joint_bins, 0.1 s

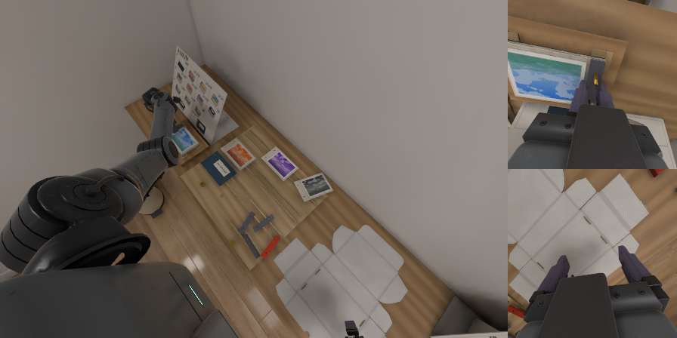R joints -42 3 13 136 -3 -78 31, 251 -356 131, 27 -20 -94, -56 -83 2, 94. L joints 26 31 58 42 38 -79 77, 299 759 63, 1 0 -100, 5 100 0, 23. Torso joints 578. Base. Head 47 66. Camera 201 44 868, 28 30 -91, 73 -68 0

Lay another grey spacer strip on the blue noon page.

128 128 128 128 128 128 128 255 128 128 128 128 128 128 128 103 128 128 128 128 128 128
